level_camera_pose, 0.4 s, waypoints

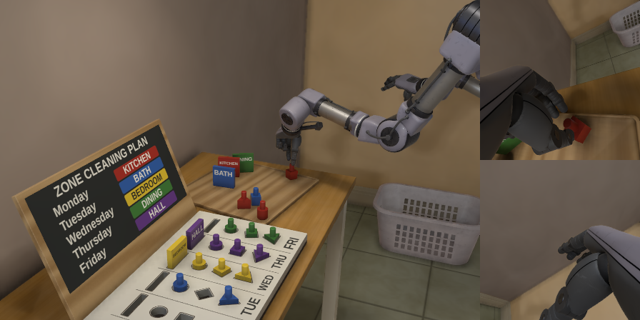R 591 534 1917, -8 74 67, -61 -57 55, 96, tips 15 -12 123, 26 105 124, 5 106 125, -16 106 122, -40 102 103. L 179 667 1632, 0 100 0, 3 0 -100, 26, tips 15 -27 124, 22 -67 125, 5 -67 125, -11 -40 66, -27 -38 59. Base. Camera 745, 0 38 92, 100 0 0
R648633729492574567439443555096t500500500i500500500m500500500r500500500l500500500 L545667658500600500503500400026t500500500i500500500m500500500r500500500l500500500 B500500500

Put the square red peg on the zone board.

L545672658500600500503500400016t500495500i500504500m500505500
